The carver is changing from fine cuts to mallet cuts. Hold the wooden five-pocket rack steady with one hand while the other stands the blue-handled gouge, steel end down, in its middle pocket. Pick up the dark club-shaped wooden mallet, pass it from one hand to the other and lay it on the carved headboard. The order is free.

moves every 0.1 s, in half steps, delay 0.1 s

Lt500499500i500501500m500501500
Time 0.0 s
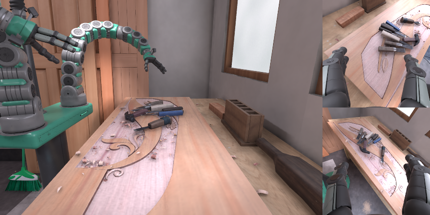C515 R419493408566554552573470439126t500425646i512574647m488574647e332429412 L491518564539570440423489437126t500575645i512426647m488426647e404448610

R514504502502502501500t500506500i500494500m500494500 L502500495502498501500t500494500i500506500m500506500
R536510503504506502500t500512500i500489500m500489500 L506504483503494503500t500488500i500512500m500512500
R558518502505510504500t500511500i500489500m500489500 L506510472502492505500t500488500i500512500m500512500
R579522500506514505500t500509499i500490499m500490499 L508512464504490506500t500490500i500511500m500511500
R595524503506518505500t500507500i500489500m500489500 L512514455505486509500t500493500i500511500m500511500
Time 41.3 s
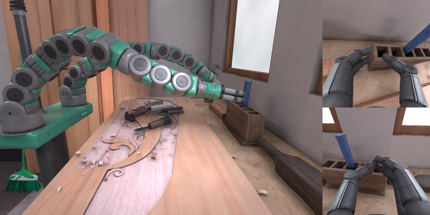C515 R575533421598520506508493401000t500495645i512504646m488504646e452488422 L583540481575560471481478404026t500522646i512479647m488479647e472486520

Re507488499
hold
R500500491 L496498498499502497500t500502500i500497500m500498500
R501504459498506504500e505496489 L472486498501514494500t500508500i500492500m500492500
R504512423497512507500e507500479 L448474498502524490500t500513500i500486500m500487500
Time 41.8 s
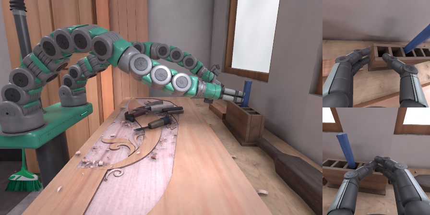C515 R575533421598520506508493401000t500495645i512504646m488504646e453486422 L583540481575559470480478405027t500523646i512479647m488479647e472486520

R510520415496516509500e514512480 L438474501502528490500t500517500i500483500m500483500
R518524416496518509500e520522485 L442474498502528490500t500518500i500482500m500482500
R534534425496518509500 L439480494502530490500t500518500i500481500m500481500
R545546428498520510500 L435478493503532488500t500517500i500483500m500482500
R546544442497518507500 L443480494503530488500m500488499
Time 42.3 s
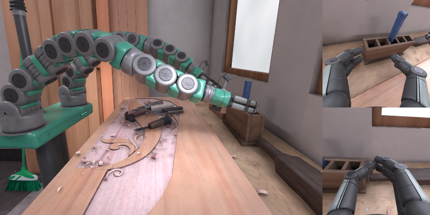C515 R579539400596528493495491401000t500495645i512504646m488505646e458490417 L568533480571553454455483412072t500545646i512456647m488456647e462474530

R534532463498512505500 L458484496503524493500
R527526475498510505500 L469492497502518495500e490488526
R526522481498508504500 L470490498502516495500e490488522
R526526481498508504500 L470488499502516495500
R524528480497508503500 L458484496501522492500
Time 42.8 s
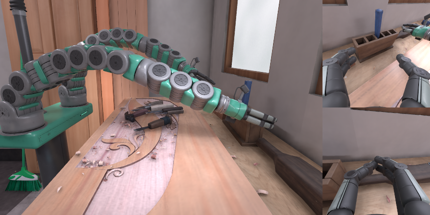C515 R588549389593533481484488402000t500495645i512504646m488505646e467502417 L556529478565548441438490423094t500556646i512445647m488445647e456471540

R525524487497506501500e511560481 L447480496502528490500
R518522495501502503500e505550480 L441480495503532488500
R509510500 L435478493503534488500
L434474495503534488500
L436476495503534488500
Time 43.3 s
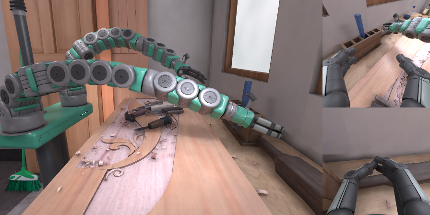C515 R593554387591535477481487403000t500495645i512504646m488505646e470513413 L541524476553544428420499440095t500557646i512445647m488445646e451469552

R500500500 L439478494503534488500
L444478497503530488500
R499500502 L455482497502524490500
L470488498501518494500
L483496499501510498500
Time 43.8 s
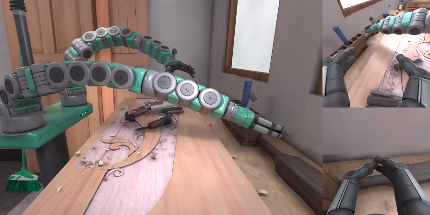C515 R593554386591535477481487403000t500495645i512504646m488505646e469513413 L526517475537541417407510463095t500557646i512445647m488445646e447467560

L494500499
hold
hold
hold
hold
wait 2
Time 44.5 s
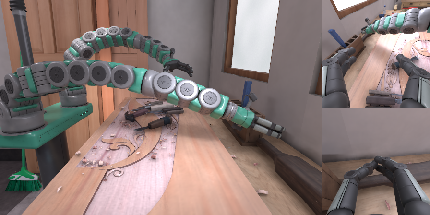C515 R593554386591535477481487403000t500495645i512504646m488505646e469513413 L523517474534541415406511468095t500557646i512445647m488445646e447467560

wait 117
R512514497500506500500
R525530494501510503500
R529540493502512505500
R527536493500512504500
R518536499500508504500
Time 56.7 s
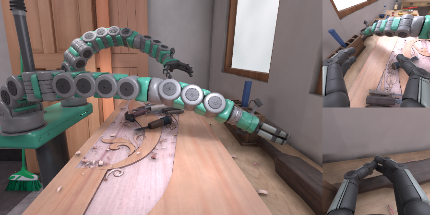C515 R597561385588538472475487404000t500495645i512504646m488505646e473523414 L523517474534541415406511467095t500557646i512445647m488445646e447467560

R505530498
R488516497
R474506499e481448494 L500500500
R464500501e477432498
R459502503
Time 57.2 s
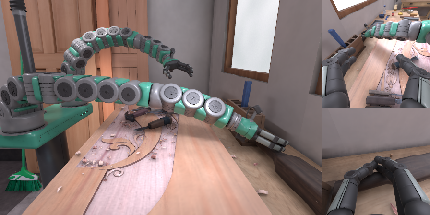C515 R595565385587538470473487405000t500495645i512504646m488505646e474527415 L523517474534541415406511468095t500557646i512445647m488445646e447467560

R467492500t500496501i500504501m500505501
R478480499t500480502i500518502m500519502 L500500500
R487476499504508502500t500468501i500532501m500532501
R488484492505522502500t500473500i500526500m500527500
R487494494508530501500t500481499i500521499m500519499 L500500500
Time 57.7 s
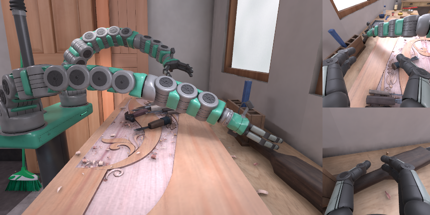C515 R589561384586539466468488406035t500473647i512524648m488525648e468518415 L523517474534541415406511468095t500557646i512445647m488445646e447467561

R483500494508534501500t500491499
R480504491508536501500t500496499i500506499
R480510491508536501500
R483506490508536501500
R484506491508534501500
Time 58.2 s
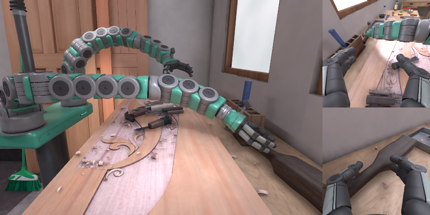C515 R584562381571544445441495419061t500460645i512539647m488538647e470523422 L523517474534541415406511467095t500557646i512445647m488445646e447466561

R485506493506528501500
R491504496502520501500
R495502498500512500500
hold
hold
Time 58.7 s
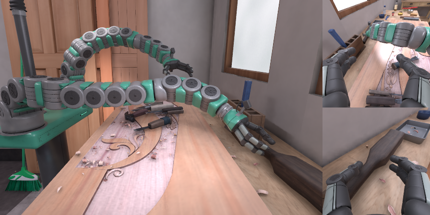C515 R581563380560546435428497431062t500460645i512539647m488539647e475530429 L523517474534541415406511468095t500557646i512445647m488445646e447466560

hold
R507504508505498498500t500498500i500501500m500502500
R517506516510496493500t500495500i500505500m500505500
R520510520510496492500
R518516519510496493500e504504502
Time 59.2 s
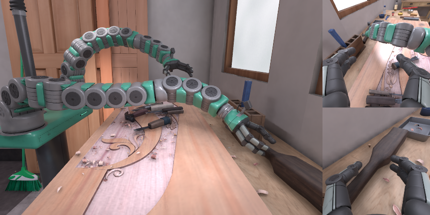C515 R583564382563547438429503430067t500457645i512541647m488541647e476532430 L523517474534541415406511468095t500557646i512445647m488445646e447467561

R512522512e504488502
R505526504504498502500t500503500i500497500m500497500e504492502
R502528501t500505500i500495500m500495500e504508502
R498530499500500504500t500505500
R488520497495502506500t500505500i500495500m500495500
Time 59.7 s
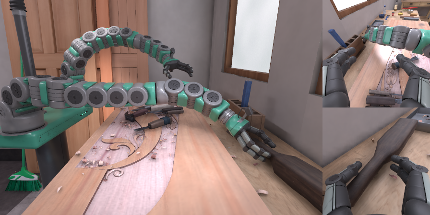C515 R585570384564549441430506429064t500459645i512540647m488540647e477532431 L523517474534541415406511468095t500557646i512445647m488445646e447466560

R475508493492506507500t500501500i500495500m500495500
R468504492490508508500t500503500i500499500m500499500
R470504493487506509500t500506499i500497499m500497499
R470504493487506509500t500510499i500495499m500495499
R474502490489508506500t500510499
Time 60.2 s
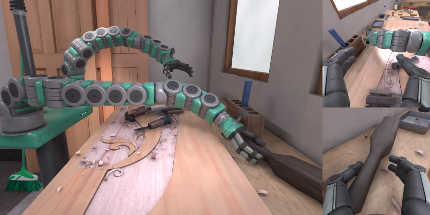C515 R579572383558548434427495432056t500462645i512536646m488535647e476532432 L523517474534541415406511468095t500557646i512445647m488445646e447467561

R491502491495510502500t500511499i500493500m500492499
R506508487499512497500t500498501i500502501m500502501
R511510490502510495500i500503501
R510510492501508494500t500493501m500505501
R506502496500506496500t500497500
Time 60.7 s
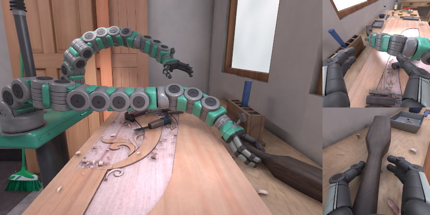C515 R577574380552546428421494439051t500465646i512533647m488533647e478538435 L523517474534541415406511468095t500557646i512445647m488445646e447466560

Rt500499500
Rt500501500
R500502500
Rt500503500i500497500m500497500
R501504498502502501500t500504499m500497499e508506512
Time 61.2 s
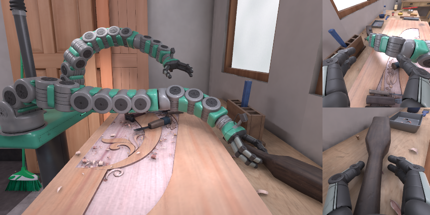C515 R578574379551545427420495440053t500464646i512534647m488534647e479541437 L523517474534541415406511467095t500557646i512445647m488445646e447466561

R499502497504504502500t500501500i500499500m500499500e513508525
R498500499504504502500t500505500i500495500m500495500e509506524
R497496501t500510500i500490500m500490500e503502512 L500500500
Rt500512500i500488500m500488500
R501498503t500502499i500498499m500498499 L502500501
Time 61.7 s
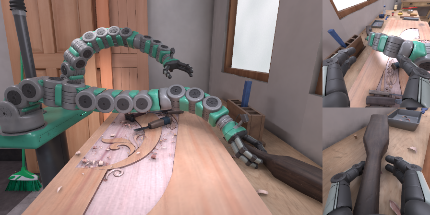C515 R578574379549548427419495442038t500471646i512526647m488526647e481542441 L523517474534541415406511468095t500557646i512445647m488445646e447467560

Rt500507497i500497498m500497498 L500500500
Rt500516493i500489495m500491496
R500500500t500526489i500481493m500482494 L500500500
Ri500481493
Rt500525489i500474491m500485495
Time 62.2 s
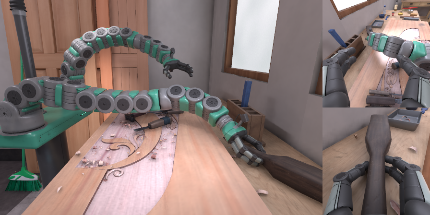C515 R578575379549548427418495442025t500479643i512525646m488517644e481542441 L523517474534541415406511468095t500557646i512445647m488445646e447467561

hold
hold
hold
hold
R502496501e501482503
